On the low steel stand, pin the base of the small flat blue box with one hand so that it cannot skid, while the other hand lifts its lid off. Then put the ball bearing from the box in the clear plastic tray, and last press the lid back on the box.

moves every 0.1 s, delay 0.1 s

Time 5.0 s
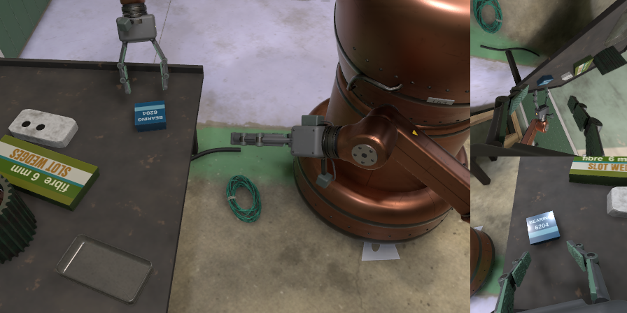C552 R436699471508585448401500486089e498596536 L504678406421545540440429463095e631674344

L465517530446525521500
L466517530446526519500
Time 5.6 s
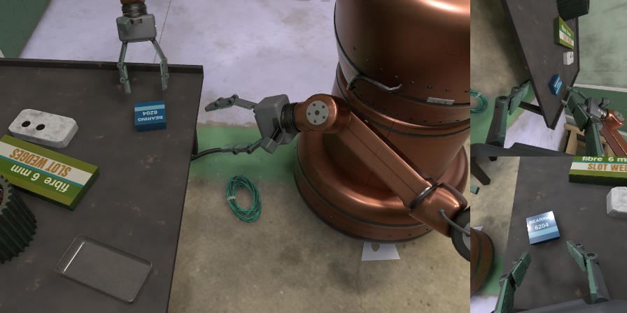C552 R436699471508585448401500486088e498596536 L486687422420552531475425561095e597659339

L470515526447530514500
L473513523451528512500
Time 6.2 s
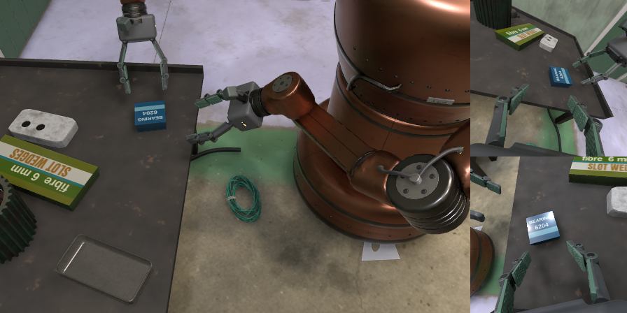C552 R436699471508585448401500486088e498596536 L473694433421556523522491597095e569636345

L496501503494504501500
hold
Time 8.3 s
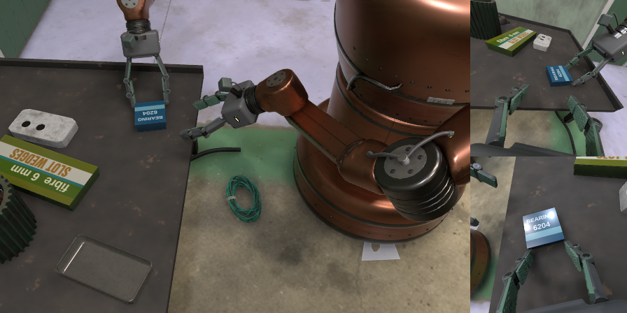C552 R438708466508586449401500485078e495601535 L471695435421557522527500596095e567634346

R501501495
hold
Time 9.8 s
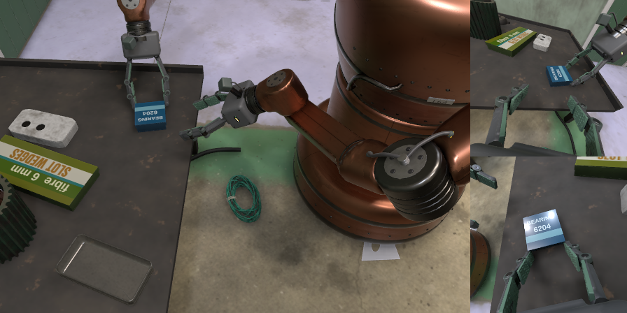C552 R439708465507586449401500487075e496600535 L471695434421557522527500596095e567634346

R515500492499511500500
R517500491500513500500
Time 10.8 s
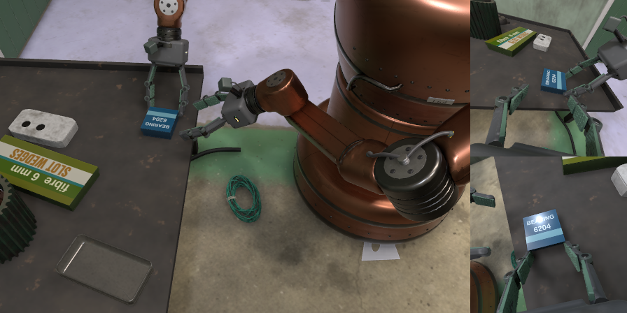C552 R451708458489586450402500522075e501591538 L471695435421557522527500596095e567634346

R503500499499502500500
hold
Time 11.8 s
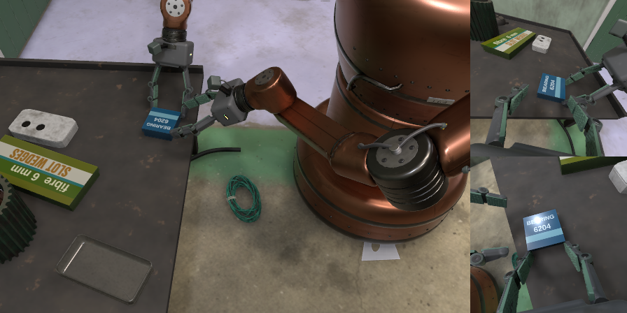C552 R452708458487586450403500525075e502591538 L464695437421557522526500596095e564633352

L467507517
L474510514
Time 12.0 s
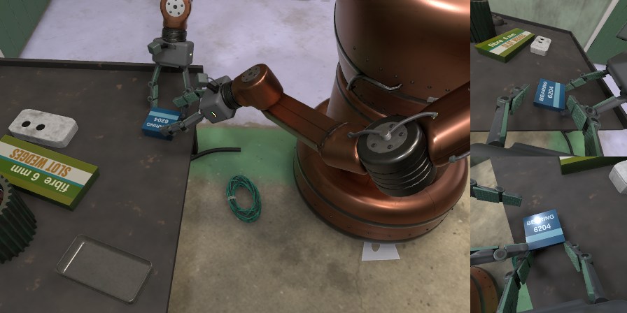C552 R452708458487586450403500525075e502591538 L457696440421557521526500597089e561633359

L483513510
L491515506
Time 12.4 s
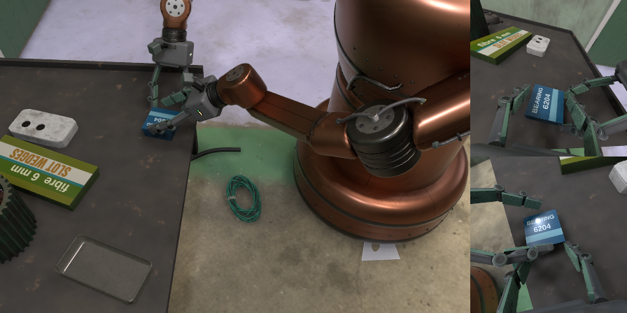C552 R452708458487586450403500525075e502591538 L450701444421557521525500597089e560636369

L500510500
hold
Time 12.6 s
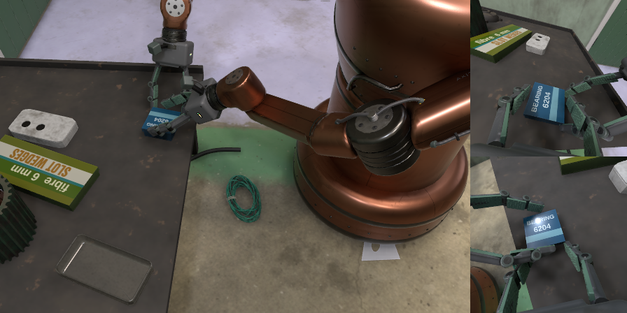C552 R452708458487586450403500525075e502591538 L449703444421557521525500597089e561637370

hold
hold
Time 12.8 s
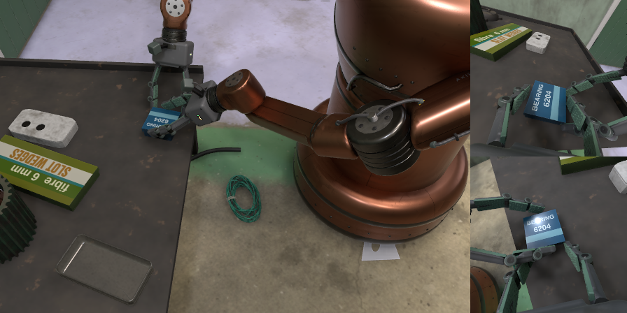C552 R452708458487586450403500525075e502591538 L449704444421557521525500597089e561637371

L501500500500500500488
hold
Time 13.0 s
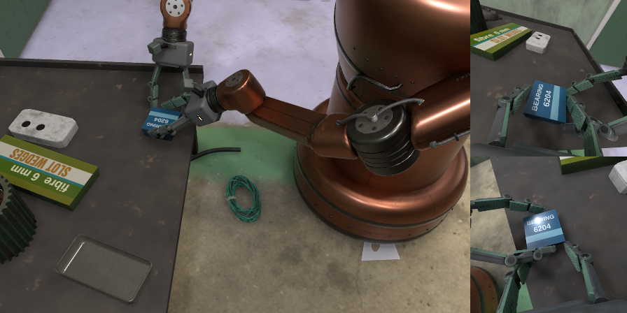C552 R452708458487586450403500525075e502591538 L449704444421557521525500597089e561637371

hold
hold
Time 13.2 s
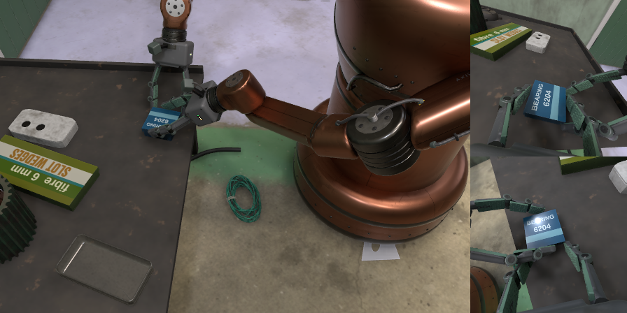C552 R452708458487586450403500525075e502591538 L450704444421557521525499597084e561638371

hold
hold
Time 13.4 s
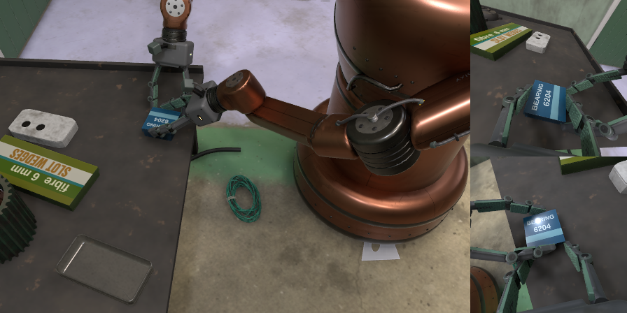C552 R452708458487586450403500525075e502591538 L450704444421557521525500597080e561638371

L500498500
L500496500
L500492500
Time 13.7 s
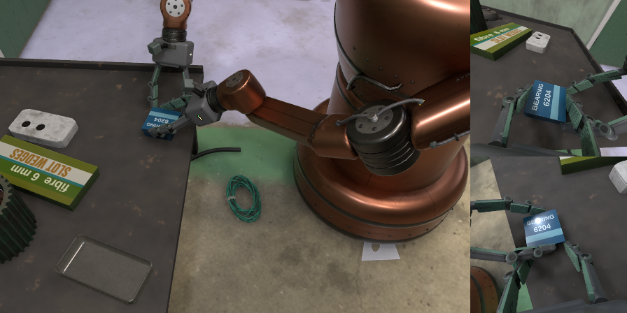C552 R452708458487586450403500525075e502591538 L450704444421557521525499597080e561637370

L500489500
L500486500
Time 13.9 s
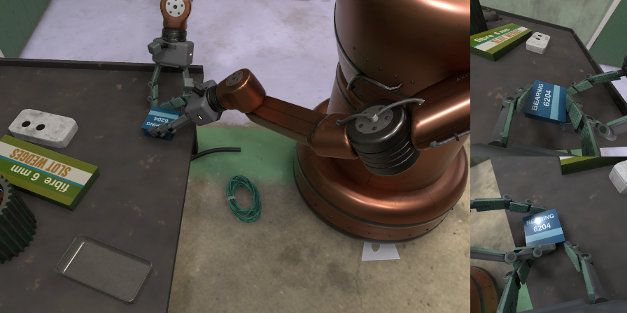C552 R452708458487586450403500525075e502591539 L450703444421557521525500597080e560636370

L501483499
L506481496
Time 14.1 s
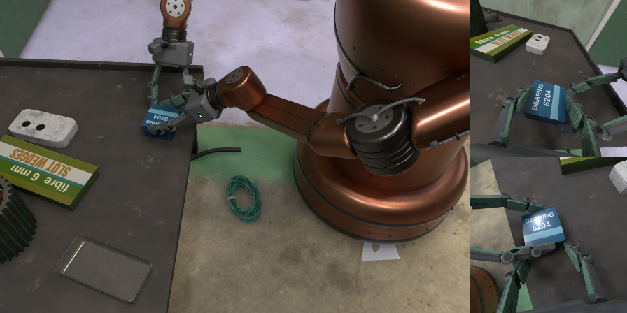C552 R452708458487586450403500525075e502591539 L450701444421557521525500597080e560636369

L514481492
L527486485
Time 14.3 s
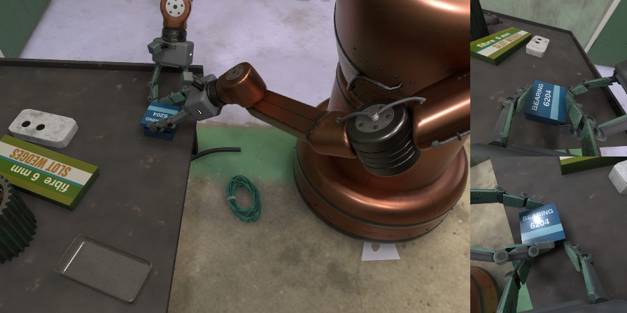C552 R452708458487586450403500525075e502591539 L451697443421557521525500597080e559633365

L538492480
L545498480
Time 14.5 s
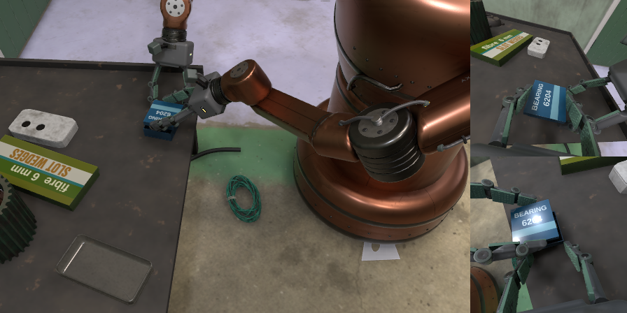C552 R452708458487586450403500525075e502591539 L455695441421557521525500597080e561632358

L544501484
L536502489
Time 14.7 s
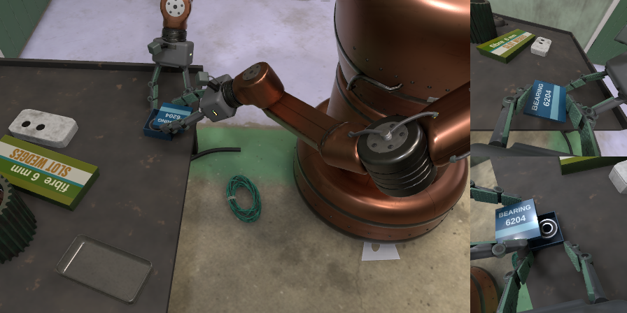C552 R452708458487586450403500525075e502591539 L463695437421557521525500597080e564633352

L526502493
L516501496
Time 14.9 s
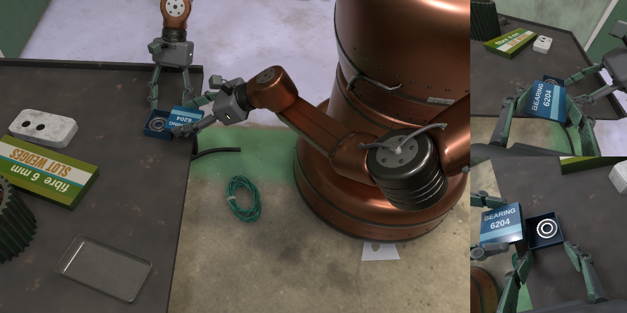C552 R452708458487586450403500525075e502591539 L469695435421557521525499597080e566634348

hold
L503500500
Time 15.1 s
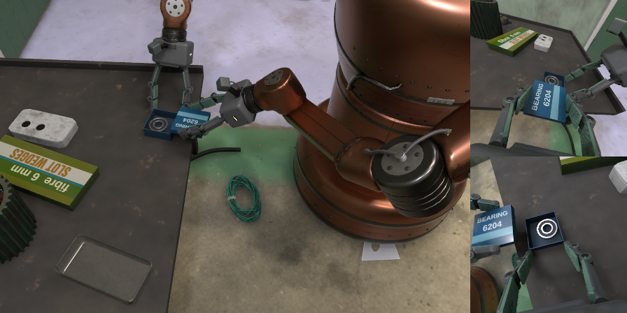C552 R452708458487586450403500525075e502591539 L471695435421557521525499597080e567634347

hold
hold
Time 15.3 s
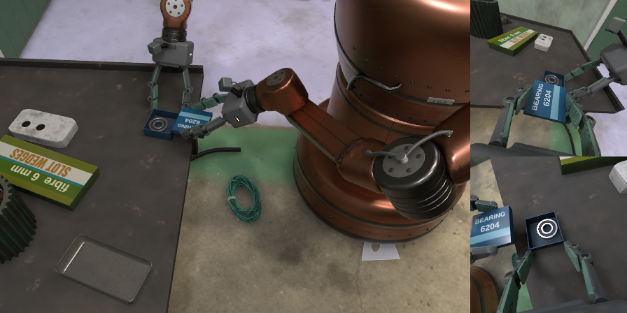C552 R452708458487586450403500525075e502591539 L471695435421557521525499597080e567635347

R501500499500500500506
hold
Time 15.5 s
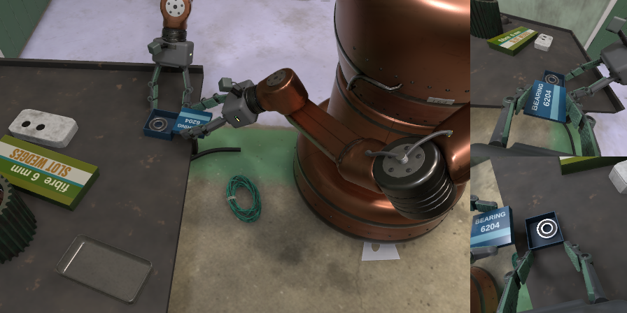C552 R452708458487586450403500525075e502591538 L471695435421557521525499597080e567635347

hold
R500500500
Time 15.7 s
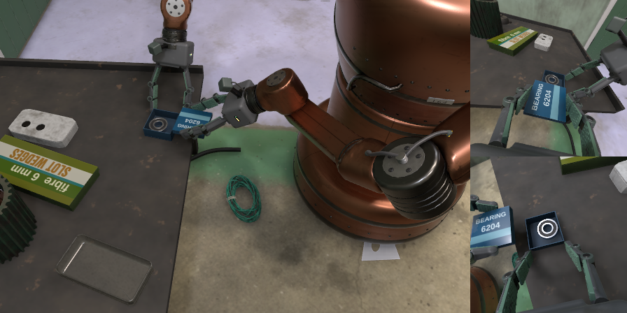C552 R453708457487586450403500525081e502591538 L471695435421557521525499597080e567635347

R500496502
R501490504
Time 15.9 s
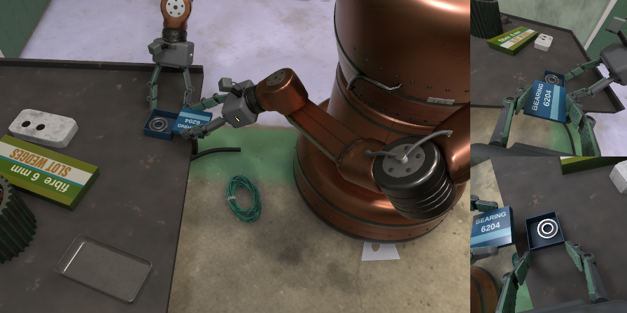C552 R453708458487586450403500525081e502591538 L471695435421557521525499597080e567635347

R501481505498500500460
R501473503496500501460
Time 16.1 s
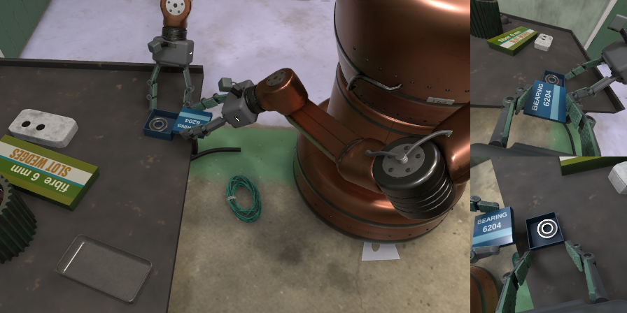C552 R453705458487585450403500525081e504589539 L471695435421557521525499597080e567634347

R500472495493500502460
R498478482490500503460
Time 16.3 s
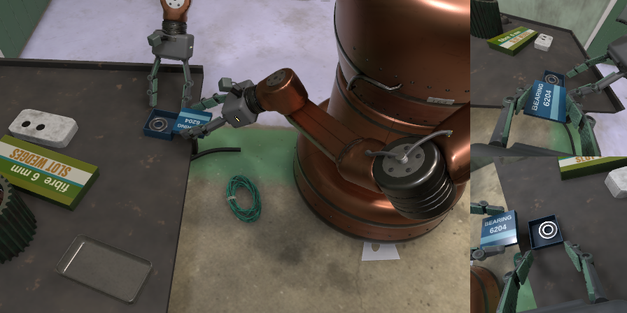C552 R453701458487584447403500525070e508589541 L471695435421557521525500597080e567634347

R497487471489500503460
R495494464489500503461
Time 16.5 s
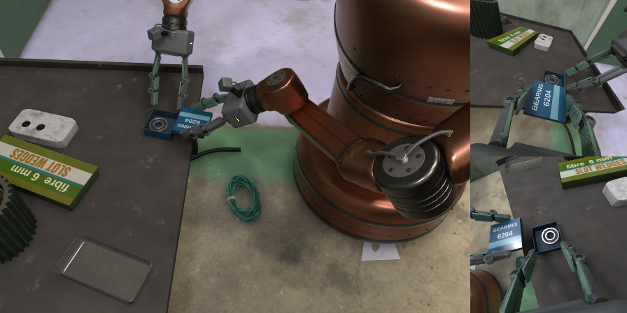C552 R452698454485580442403500525052e512593542 L471695435421557521525499597080e567635347

R496499466490500502500
R497503472492500502500
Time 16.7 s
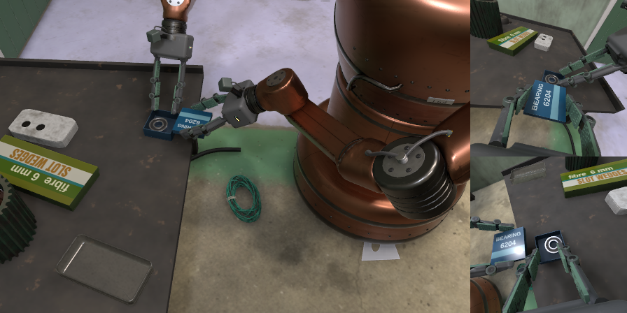C552 R451698448484576437403500525034e512598541 L471695435421557521525499597080e567634347

R498508482
R500511491497500501500
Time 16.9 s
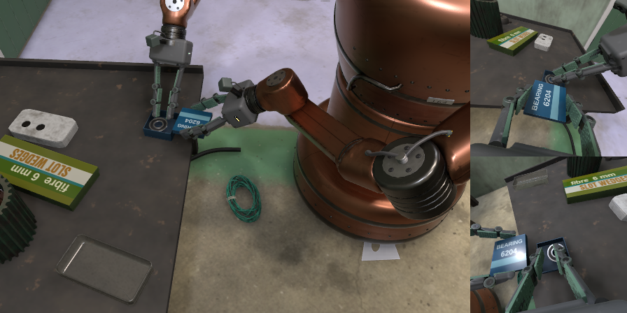C552 R451698445484574435403500525022e512600541 L471695435421557521525499597080e567634347

R500513497
R500514500
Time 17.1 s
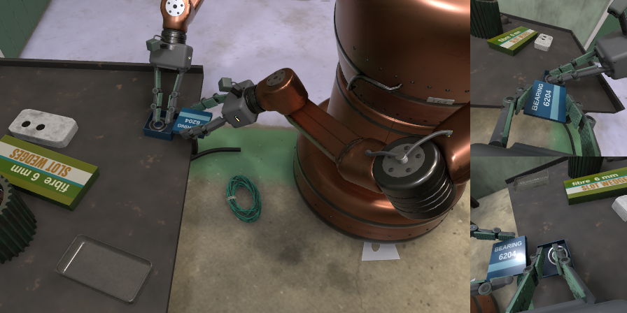C552 R451700444483573434403500525022e513604540 L471695435421557521525499597080e567634347

R500514500
R500514500
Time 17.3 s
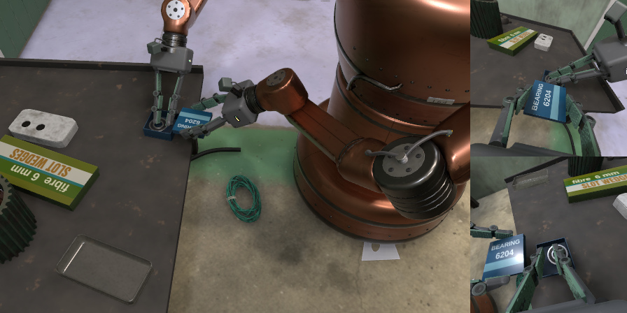C552 R451703444483573433403500525022e513607540 L471695435421557521525500597080e567634347

R500511500
hold
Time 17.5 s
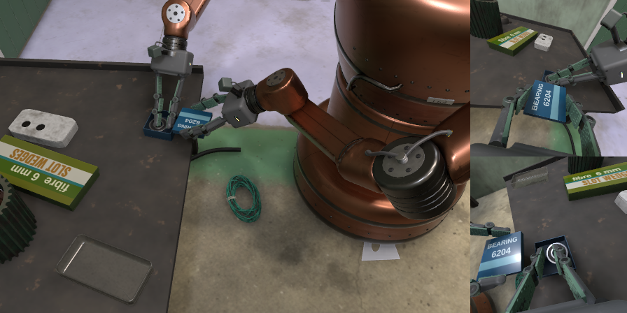C552 R451705444483573433403500525022e514610539 L471695435421557521525500597080e567634347

R501503500
hold
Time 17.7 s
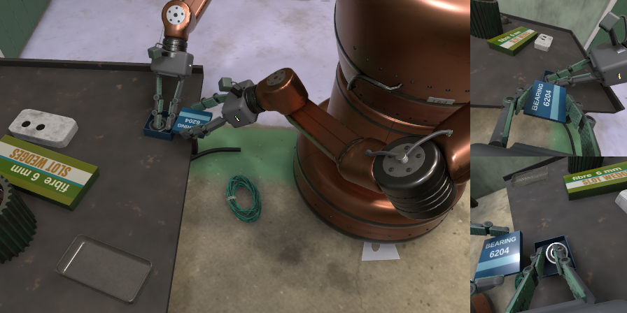C552 R451705443483573433403500525022e514610539 L471695435421557521525500597080e567634347

hold
R501503501501500499478
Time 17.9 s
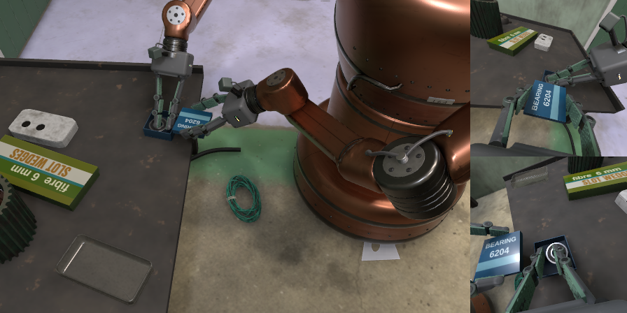C552 R451705443483572433403500525022e514610539 L471695435421557521525500597080e567634347

hold
hold
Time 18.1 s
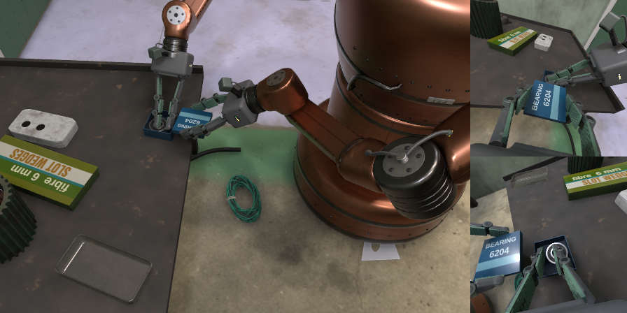C552 R451705443483573433403500525019e514610539 L471695435421557521525499597080e567635347

hold
hold
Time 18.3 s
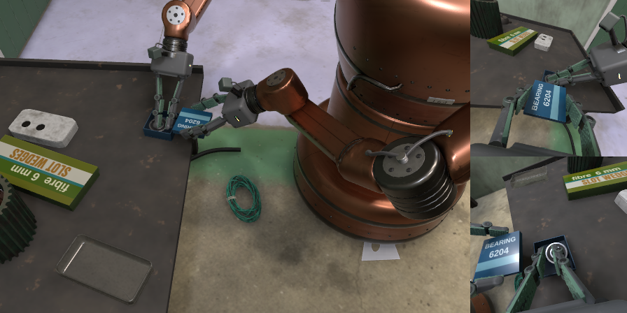C552 R451705444483573433403500525017e514610539 L471695435421557521525499597080e567635347

hold
hold
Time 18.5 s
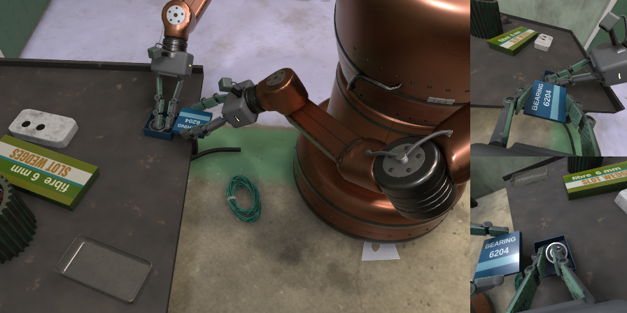C552 R451705444483573433403500525016e514610539 L471695435421557521525499597080e567635347

hold
R502499500
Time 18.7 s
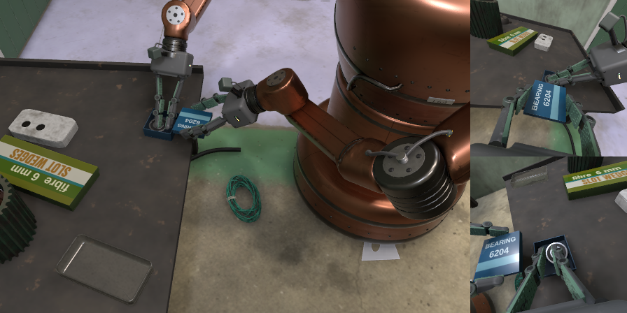C552 R451705444483573433403500525016e514610539 L471695435421557521525499597080e567635347

R502492500
R502484501
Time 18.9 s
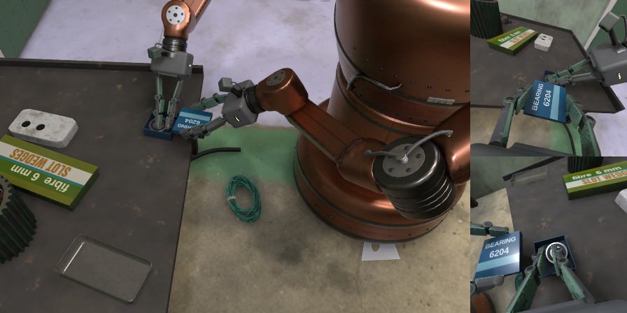C552 R451705444483573434403501525016e513609540 L471695435421557521525499597080e567635347

R502476500 L500499500
R502474500
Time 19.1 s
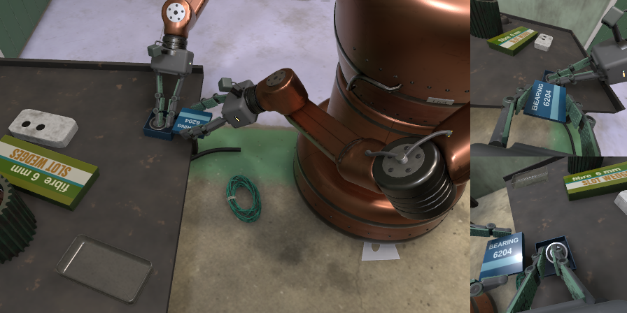C552 R451702444483573434403500525016e513606540 L471695435421557521525500597080e567635347

R502475500
R501480501
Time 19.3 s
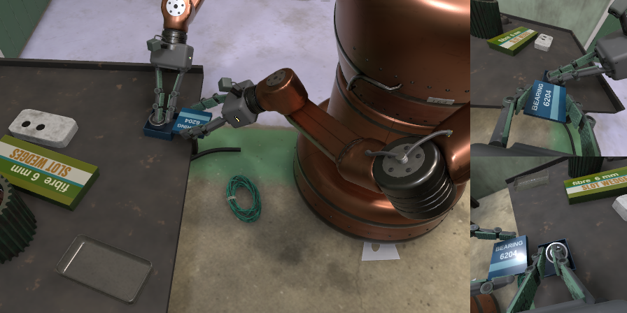C552 R452698444483574434403500525016e513602541 L471695435421557521525500597080e567634347

hold
hold
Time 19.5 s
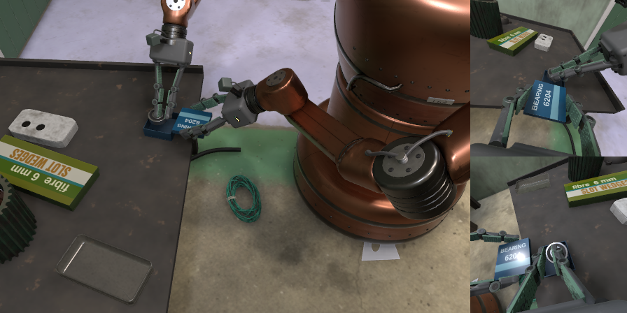C552 R452695444484573434403501525016e513600541 L471695435421557521525500597080e567634347

hold
hold
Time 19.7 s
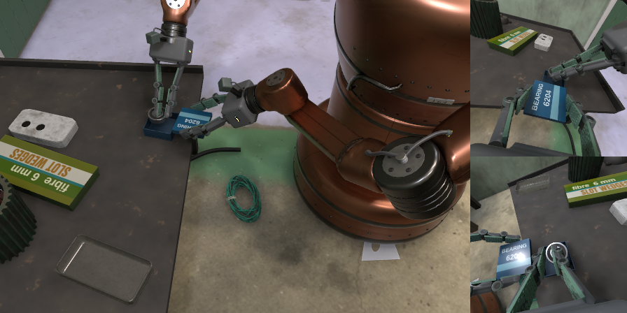C552 R452695444484573434403501525016e513600541 L471695435421557521525499597080e567634347

R499498493500501501500
R498497486
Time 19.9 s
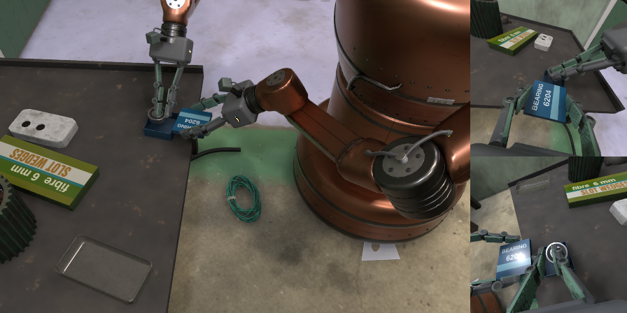C552 R452695444484573434403501525016e513600541 L471695435421557521525499597080e567634347

R496495473
R493494462500501500500
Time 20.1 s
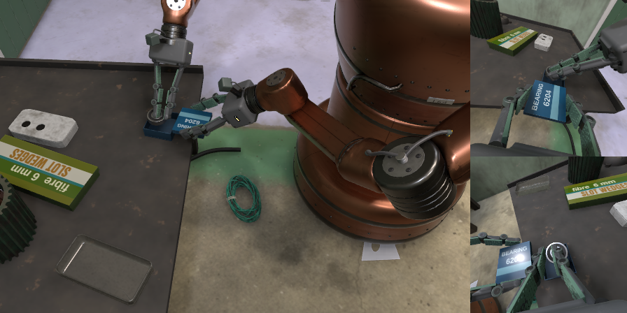C552 R451694441482573434403500526016e512600541 L471695435421557521525500597080e567634347

R490493449
R488492440500502500500
